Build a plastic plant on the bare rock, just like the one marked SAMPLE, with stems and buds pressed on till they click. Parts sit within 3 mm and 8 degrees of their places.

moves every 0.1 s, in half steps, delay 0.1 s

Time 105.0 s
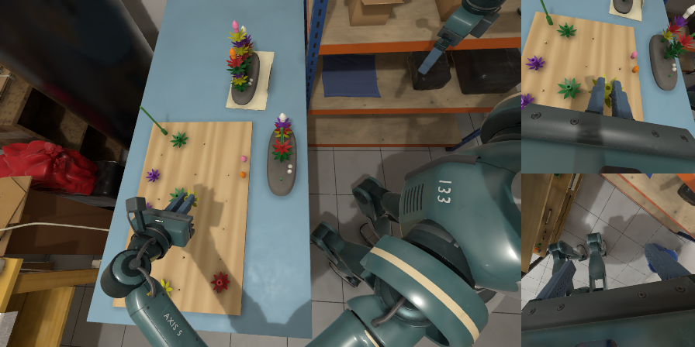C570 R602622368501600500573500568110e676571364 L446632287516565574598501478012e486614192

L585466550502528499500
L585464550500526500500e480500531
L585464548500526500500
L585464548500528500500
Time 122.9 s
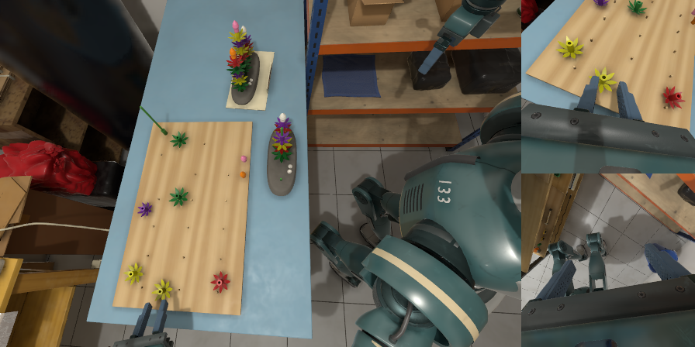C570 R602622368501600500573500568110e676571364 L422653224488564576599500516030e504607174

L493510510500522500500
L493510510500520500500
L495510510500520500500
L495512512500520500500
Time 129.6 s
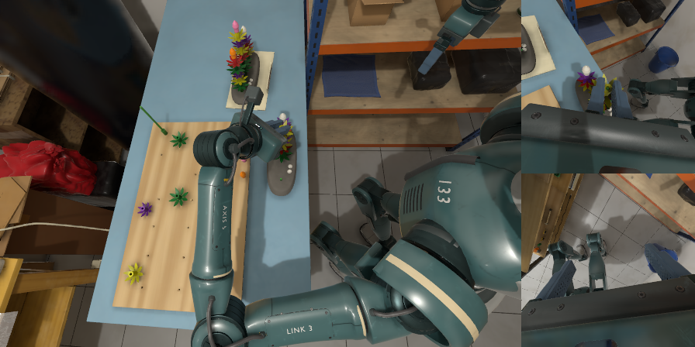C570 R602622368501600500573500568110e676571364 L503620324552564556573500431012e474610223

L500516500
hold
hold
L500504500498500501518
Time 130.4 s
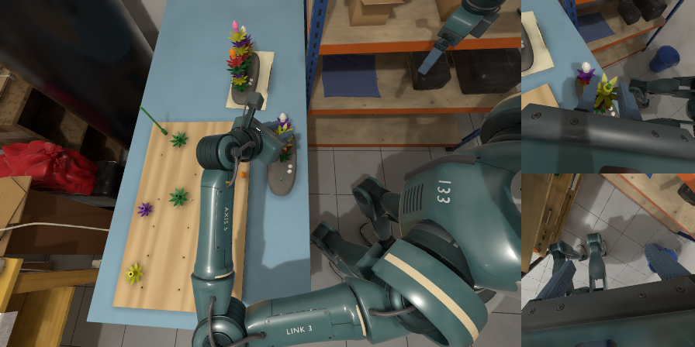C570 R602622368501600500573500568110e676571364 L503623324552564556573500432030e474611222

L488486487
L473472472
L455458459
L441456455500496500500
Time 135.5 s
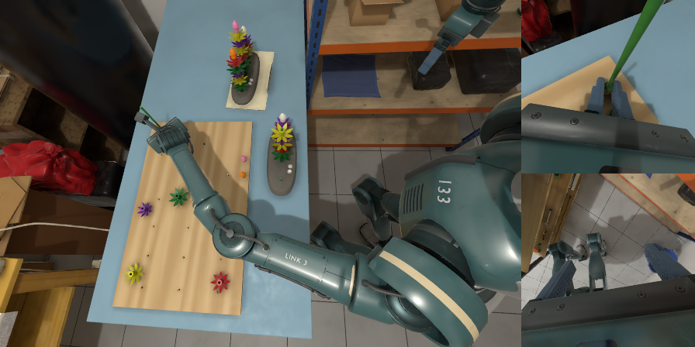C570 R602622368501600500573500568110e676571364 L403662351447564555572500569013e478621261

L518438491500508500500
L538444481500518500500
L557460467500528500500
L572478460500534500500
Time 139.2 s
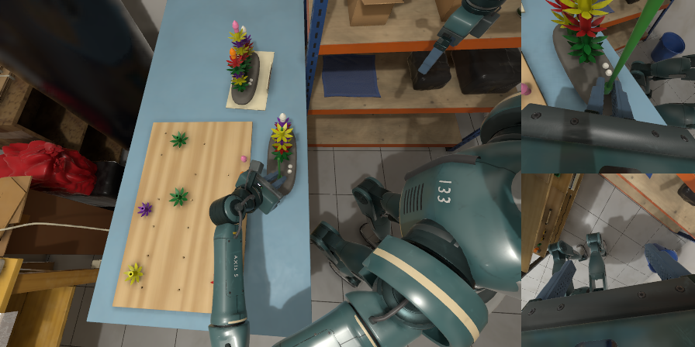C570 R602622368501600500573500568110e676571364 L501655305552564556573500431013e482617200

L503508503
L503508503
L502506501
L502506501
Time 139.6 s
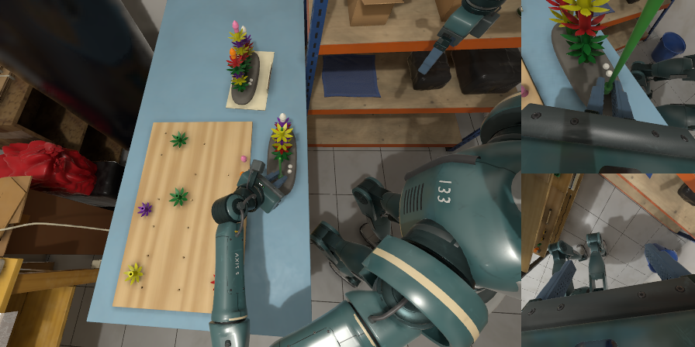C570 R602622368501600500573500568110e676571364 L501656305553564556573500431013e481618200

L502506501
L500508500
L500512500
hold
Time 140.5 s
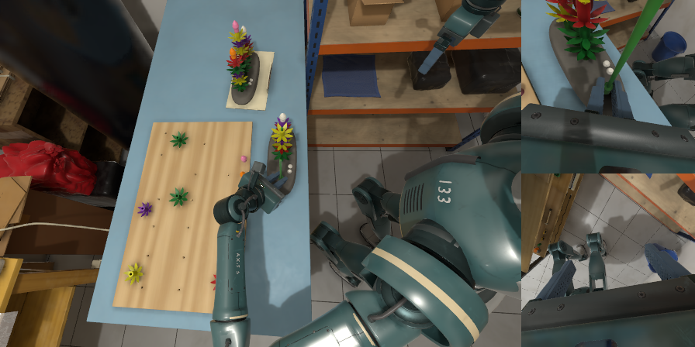C570 R602622368501600500573500568110e676571364 L502659306552564556573500431013e481618201

L500526500
L500530500
L500534500
hold
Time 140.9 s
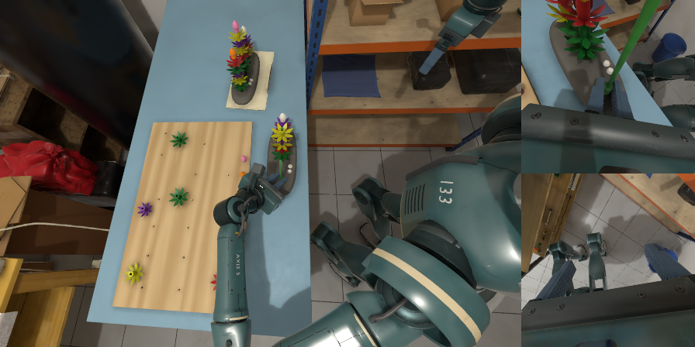C570 R602622368500600500573500568110e676571364 L502659305553563557573501431013e482618200

L500532500
L500526500
L500518500
L500514500
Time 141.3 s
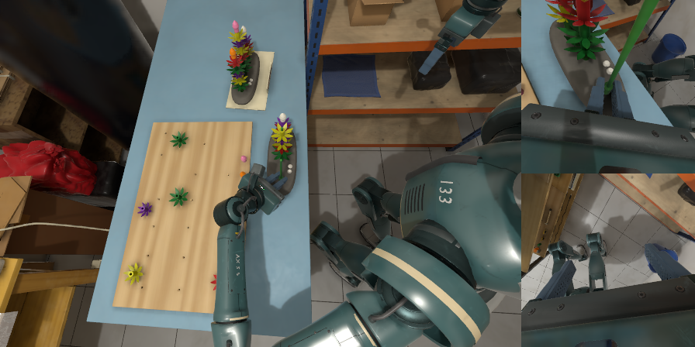C570 R602622368500600500573500568110e676571364 L502659305553562557573501431013e482619200

L500512500
L500510500
hold
hold
L500504500496500501509
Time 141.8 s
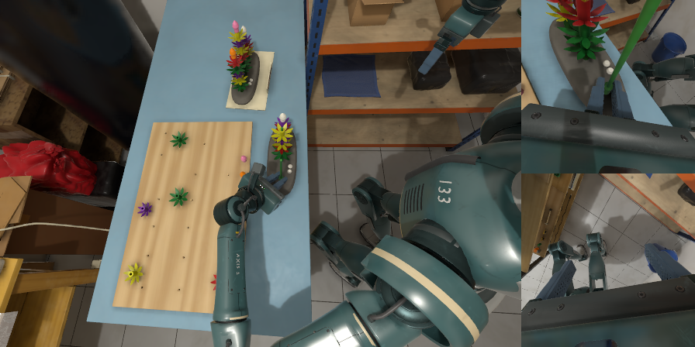C570 R602622368500600500573500568110e676571364 L502659305553563557573501431013e482619200

L500500500
L500494500
L500490500500500500509
L500490500502500499509
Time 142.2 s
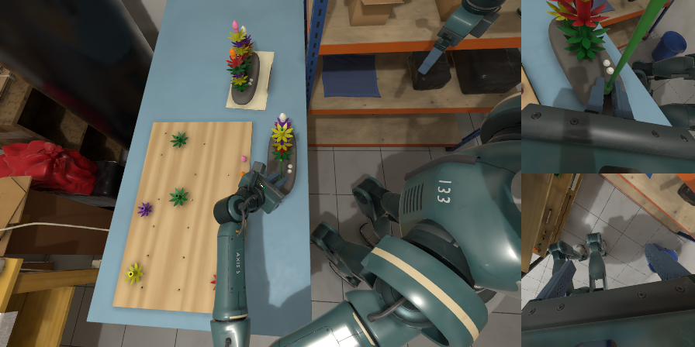C570 R602622369501600500573500568110e676571364 L502659305552565555573500431014e481619201

L500494500502500499509
hold
hold
L500494500
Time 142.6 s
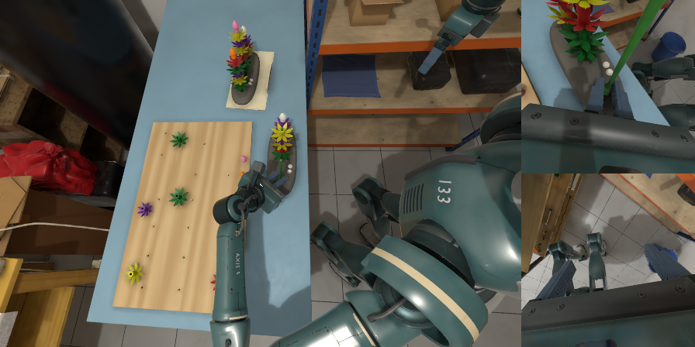C570 R602622368501600500573500568110e676571364 L502658305553564556573500431014e481618200

L500490500
hold
hold
L500498500500500500500
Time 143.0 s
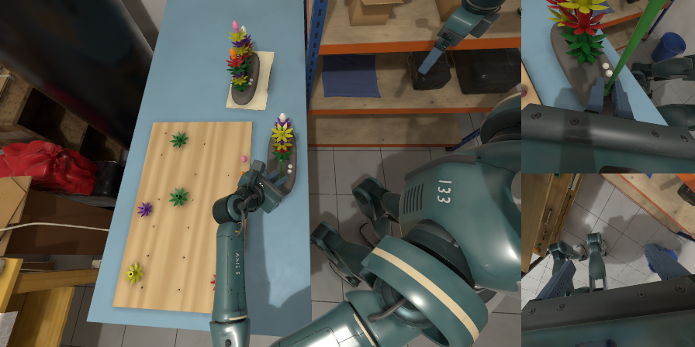C570 R602622368501600500573500568110e676571364 L502657305553564556573500431014e481618200

hold
L500498500500500500516
hold
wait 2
L497498497
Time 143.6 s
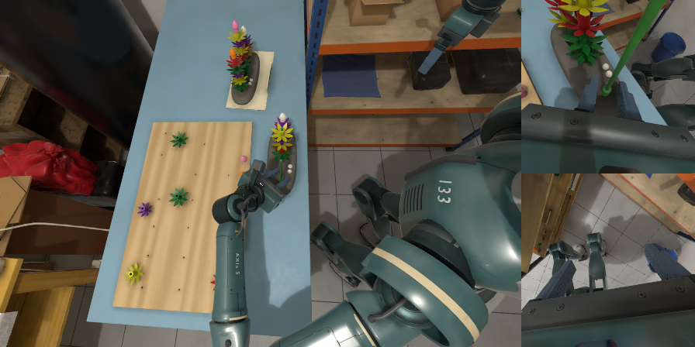C570 R602622368501600500573500568110e676571364 L502656306553564556573500431030e481618200

L488488487
L476474476
L462464463
L449458454
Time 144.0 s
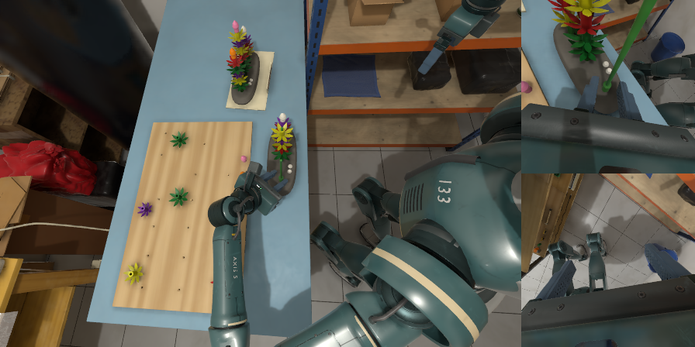C570 R602622368501600500573500568110e676571364 L499654303553564556573500431030e482617198

L431466458500494500500
L416480468500488500500
L405496480500482500500
L401506489500480500500
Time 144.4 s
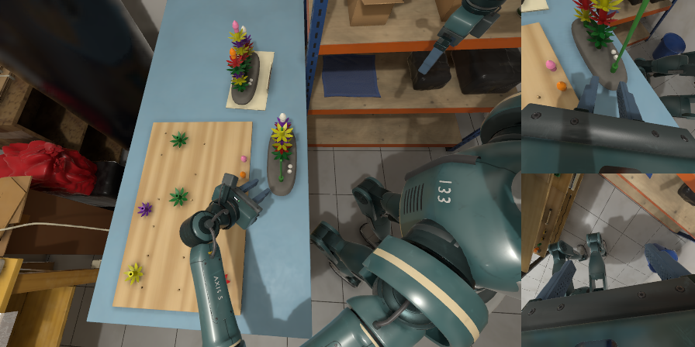C570 R602622368501600500573500568110e676571364 L485647295550564558576500435030e486614193

L400510492500480500500
L400510494498480501500
L402510493498478501500
L400510494500478500500
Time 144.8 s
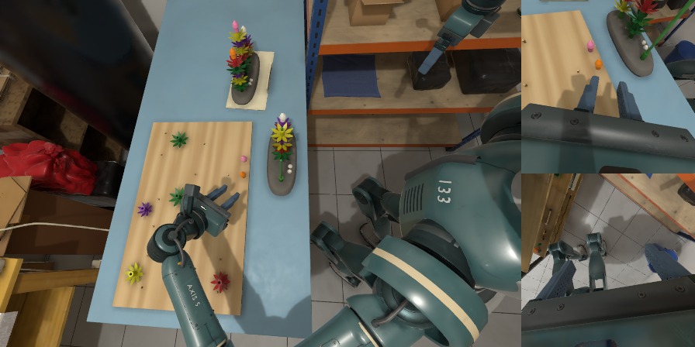C570 R602622368501600500573500568110e676571364 L465648292542564565584500446030e484615195

L400510492500478500500
L402510491501480502500e482498530
L400510494499478502500e482498537
L400508494499478502500e483506540
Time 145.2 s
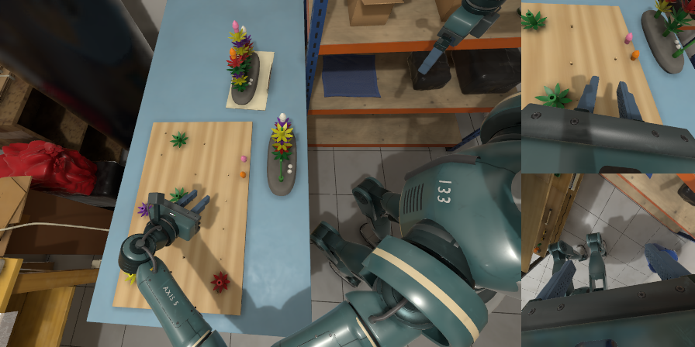C570 R602622368501600500573500568110e676571364 L444650290532564570591499459030e481617201

L410510493500480500500e483510542
L423506493500484500500
L451504498500490500500
L479502500
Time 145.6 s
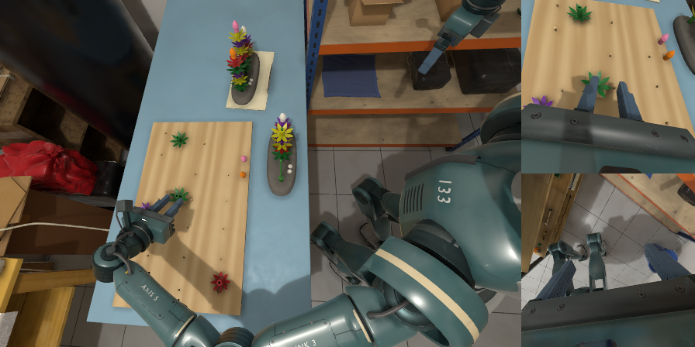C570 R602622368501600500573500568110e676571364 L425652289522564574596499472030e477618210

L496500499499498502500
L500500500
hold
hold
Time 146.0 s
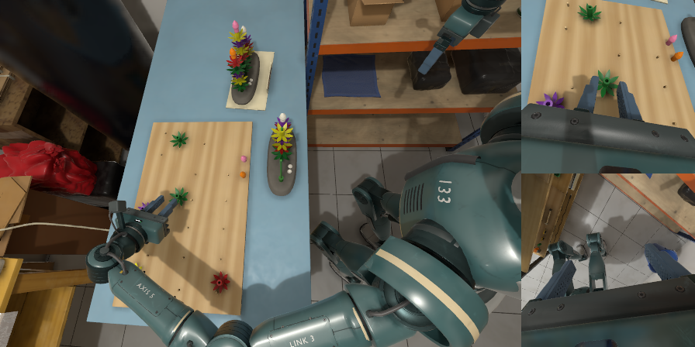C570 R602622368501600500573500568110e676571364 L422652289519565574597500474030e477618211

L503516512
L506530521
L507534525
L506530521
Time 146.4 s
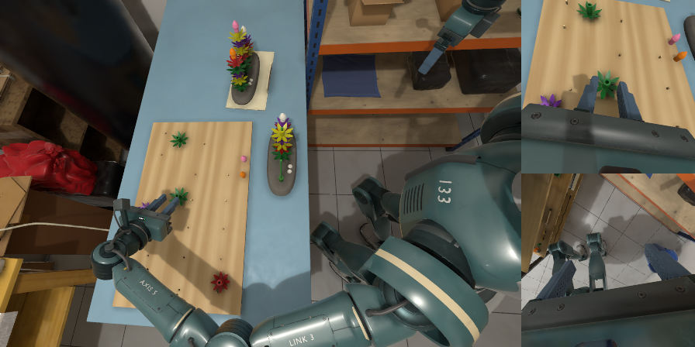C570 R602622368501600500573500568110e676571364 L423655291519565574597500475030e477619212

L505526517
L504522513
L502512508
hold
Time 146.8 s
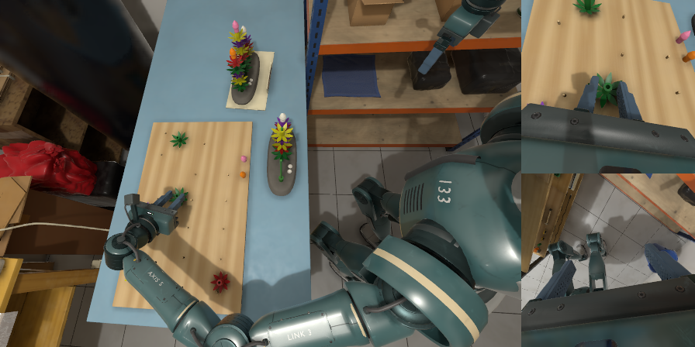C570 R602622368501600500573500568110e676571364 L424661295519565574597500475030e476621214

hold
L500500500500500500470
hold
hold
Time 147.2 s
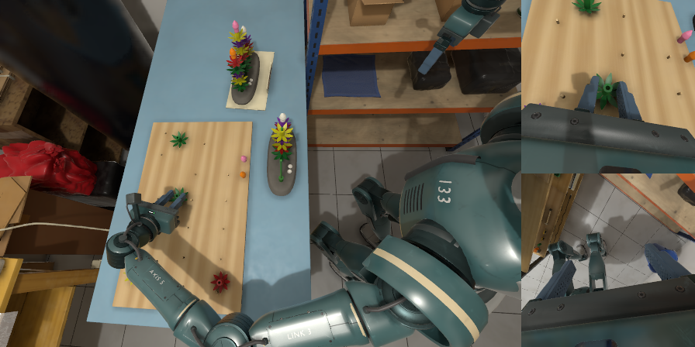C570 R602622368501600500573500568110e676571364 L424661295519565574597500475025e476621214

hold
hold
hold
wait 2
L500478500
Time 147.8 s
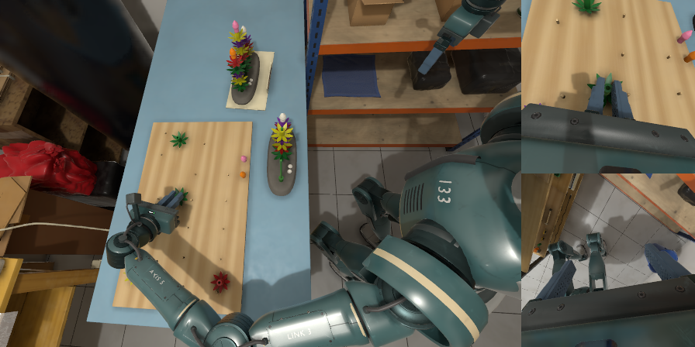C570 R602622368501600500573500568110e676571364 L424661295519565574597500475013e476621214

L504456499500502500500
L519438501500504500500
L540432501502508499500
L563438500502514499500
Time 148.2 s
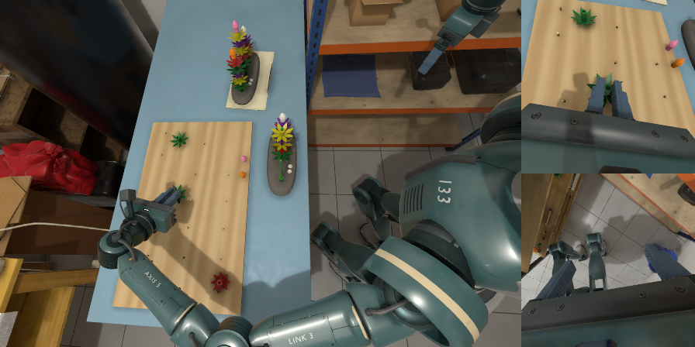C570 R602622368501600500573500568110e676571364 L427652295521564574596500473013e476619213

L580448502500518500500
L588456503499518498500
L592456502499520498500
L590456503501520498500
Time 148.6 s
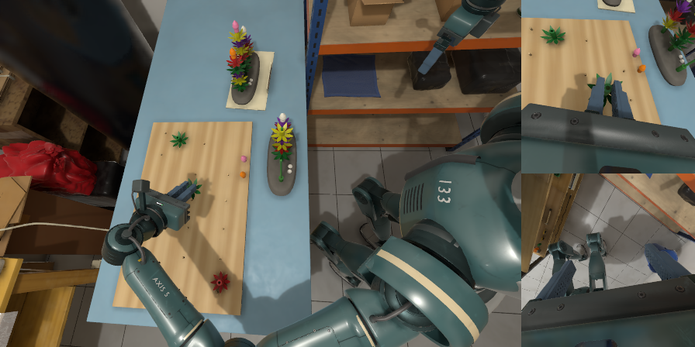C570 R602622368501600500573500568110e676571364 L443641295529564571592500462013e479616205

L590456503500520500500
L592456502500520500500
L590456501500520500500
L590458501501520498500
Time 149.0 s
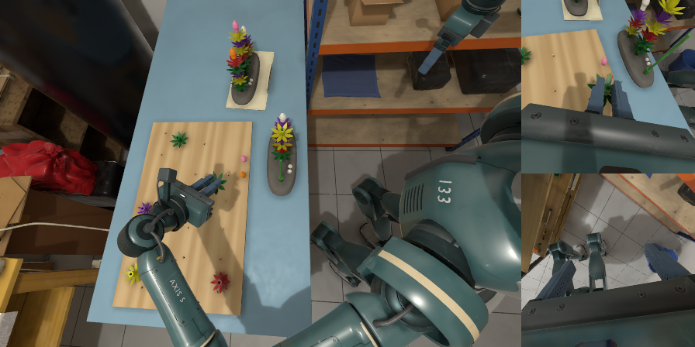C570 R602622368501600500573500568110e676571364 L462632296539565566586501449013e482614200

L590458503501520498500
L592456502500520500500
L588458501500518500500
Re502500499 L580462502499516498500e499488502
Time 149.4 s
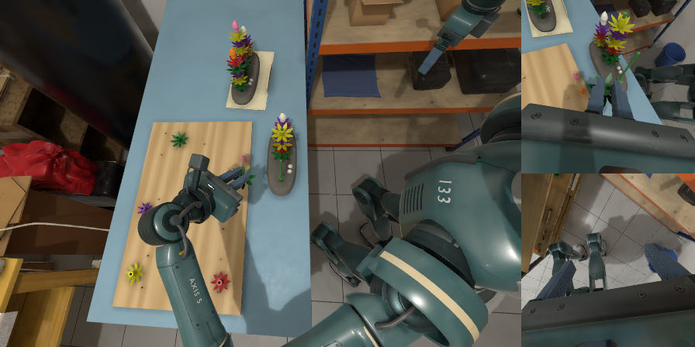C570 R602622368501600500573500568110e676571364 L482623296547565560578501437013e482612198

L565468502499514498500
L540480501500510500500
L516492499
hold
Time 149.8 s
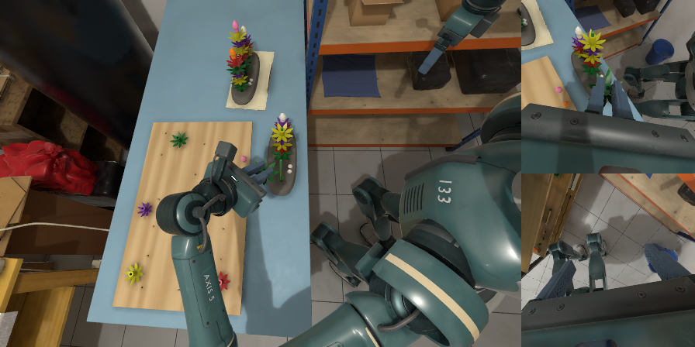C570 R602622368501600500573500568110e676571364 L493617297552565555573500431013e482610199

hold
hold
L515502516
L530502533
L534502538
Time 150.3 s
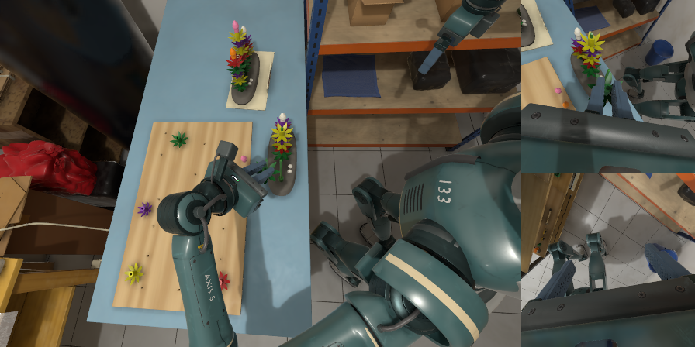C570 R602622368501600500573500568110e676571364 L494617298553564556573500431013e482610200

L530502533
L523506522
L514510513
L509512508
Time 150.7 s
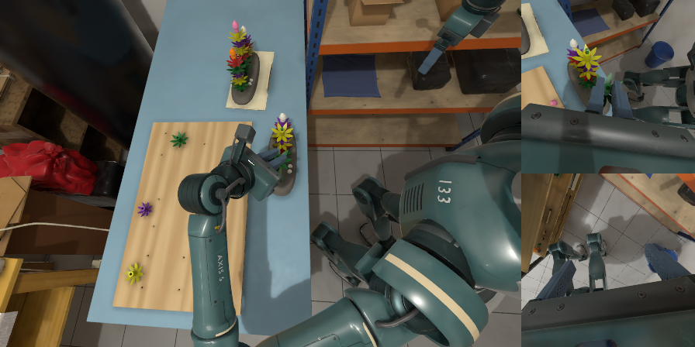C570 R602622368501600500573500568110e676571364 L501618304553565555572500431013e479610205

L506512505
L502516501
L500516500
L500510500
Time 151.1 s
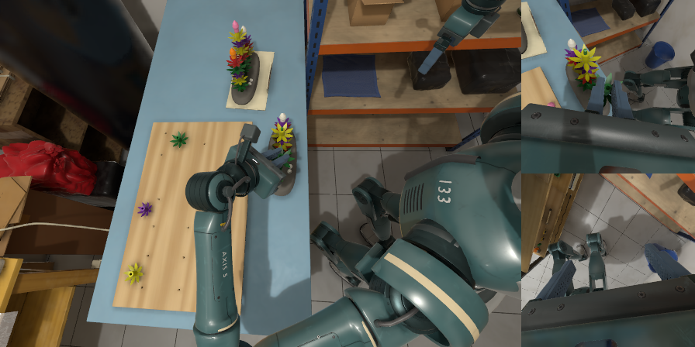C570 R602622368501600500573500568110e676571364 L502621306553564555572500431013e479611205

L500504500
hold
hold
L499518498
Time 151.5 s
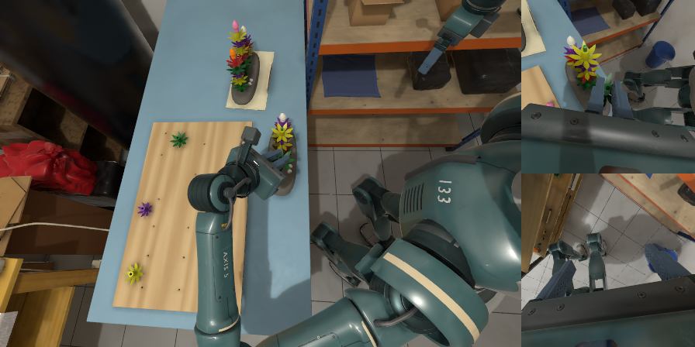C570 R602622368501600500573500568110e676571364 L502622306553564556573500431013e479611205

L500538500
L500558500
L500572500
L500580500
